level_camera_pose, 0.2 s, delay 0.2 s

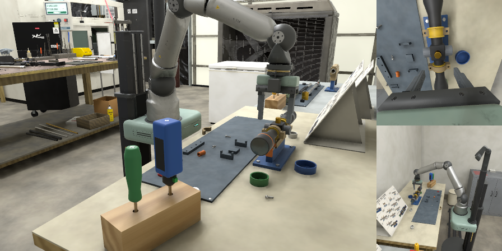R 250 241 852, -4 100 -8, 86 0 -51, 72. Base. Camera 378, 0 30 96, 100 2 0
R562560463496600492586500449072 B500500500

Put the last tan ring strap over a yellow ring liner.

R562550463496600492586500449072
